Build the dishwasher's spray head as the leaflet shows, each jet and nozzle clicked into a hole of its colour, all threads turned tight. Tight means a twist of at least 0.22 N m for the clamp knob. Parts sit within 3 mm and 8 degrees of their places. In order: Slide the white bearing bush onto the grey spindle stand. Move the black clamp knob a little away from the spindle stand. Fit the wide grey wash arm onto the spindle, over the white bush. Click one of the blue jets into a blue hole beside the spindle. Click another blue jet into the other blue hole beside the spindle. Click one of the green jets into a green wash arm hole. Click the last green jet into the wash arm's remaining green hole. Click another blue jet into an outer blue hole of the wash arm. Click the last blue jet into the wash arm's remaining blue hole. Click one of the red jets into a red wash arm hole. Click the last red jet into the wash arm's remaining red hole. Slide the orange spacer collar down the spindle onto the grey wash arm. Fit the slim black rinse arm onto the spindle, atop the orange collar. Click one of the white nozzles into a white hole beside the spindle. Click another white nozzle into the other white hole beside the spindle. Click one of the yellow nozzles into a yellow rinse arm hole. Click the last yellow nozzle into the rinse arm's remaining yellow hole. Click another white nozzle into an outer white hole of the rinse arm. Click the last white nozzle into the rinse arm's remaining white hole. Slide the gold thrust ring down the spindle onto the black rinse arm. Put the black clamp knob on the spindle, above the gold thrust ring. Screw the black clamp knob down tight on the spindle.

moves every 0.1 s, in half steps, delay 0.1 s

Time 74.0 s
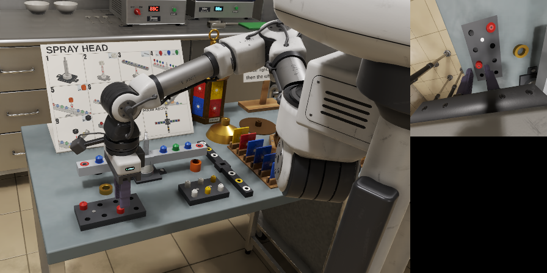C527 R465636430500600500454500589026e544551467

R494516499
R494524499
R498528500
R500524502
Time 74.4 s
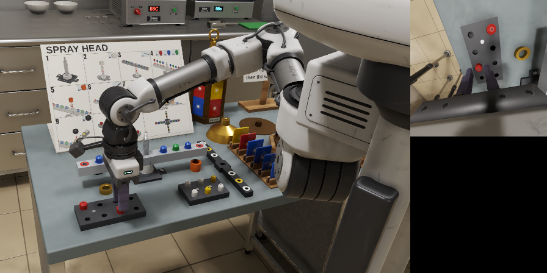C527 R464640430500600500454500589026e542554467

R500514500500502500500
R500506500
hold
hold
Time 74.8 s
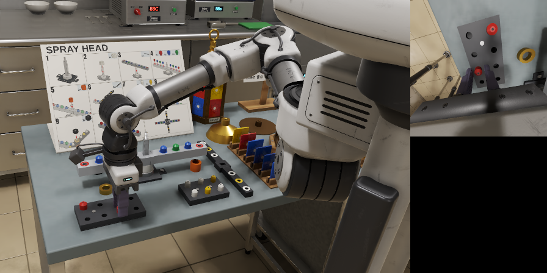C527 R464643430500600500455500589026e542555468

R500500500500500500474
hold
hold
hold
hold
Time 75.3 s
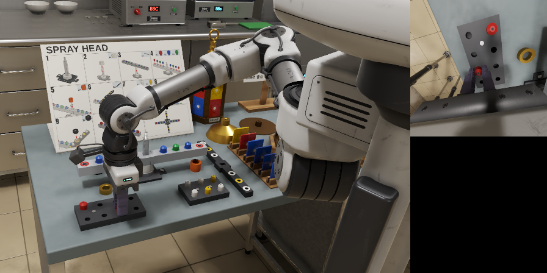C527 R464643430500600500455500589016e542555468

hold
R500496500
R500482500
R498462502
R486440514
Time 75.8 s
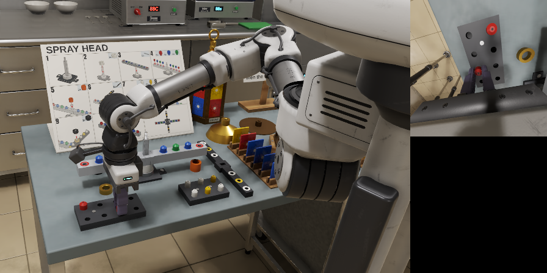C527 R464640430500600500455500589015e543553467

R469430532
R450438551
R436452566
R427466575
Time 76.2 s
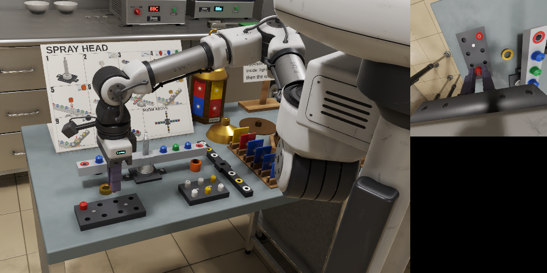C527 R457627437501600500455500589015e540549466

R425476575500498502500
R429486573
R438498565
R459514543
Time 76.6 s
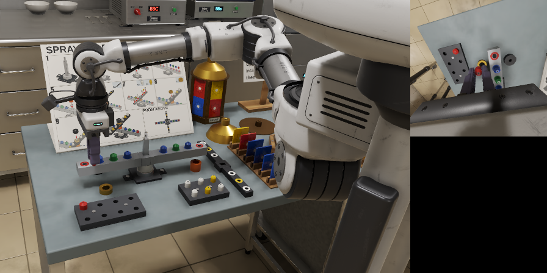C527 R442623452500600499454501589015e530551465

R479526520
R495520505
R498508502
hold
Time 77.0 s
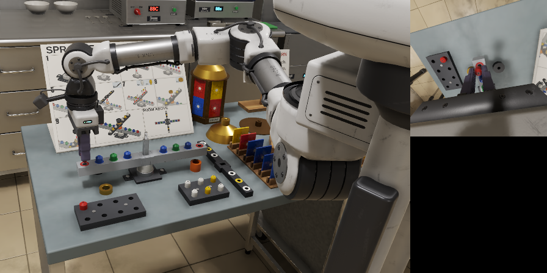C527 R438626456500600500454500589015e528554465

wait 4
R500498498
hold
hold
hold
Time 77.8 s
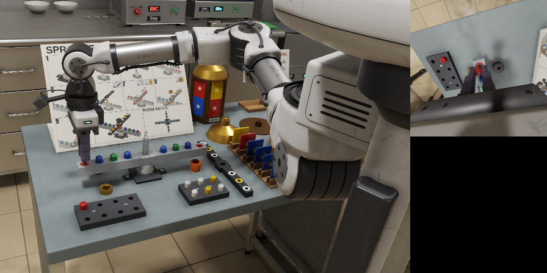C527 R438626456500600500454500589015e528553465

R498506502
R496510503
R498514502
R500516500
R500522500
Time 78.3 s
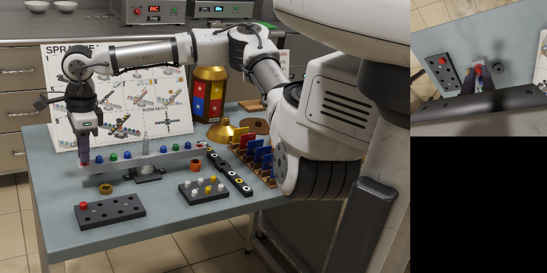C527 R438628457500600500454500589015e527554465

R500528500
R500530500
R500526500
R500524500
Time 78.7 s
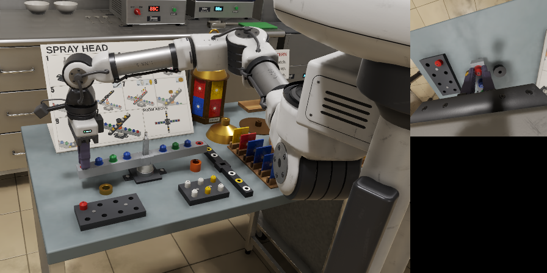C527 R438632457500600500454499589015e527557466

R500518500
R500502500
R500486500
R500478500
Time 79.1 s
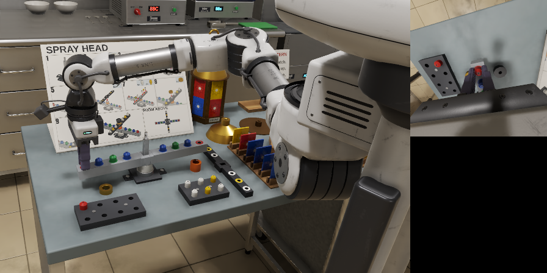C527 R438632457500600501454499589015e527557466

R500478500
R500484500
R500494500
hold
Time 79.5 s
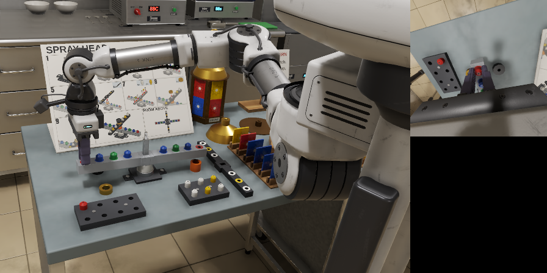C527 R438629457500600500454500589015e527555466

hold
R500504500
R498510500500500500511
R500510500
hold
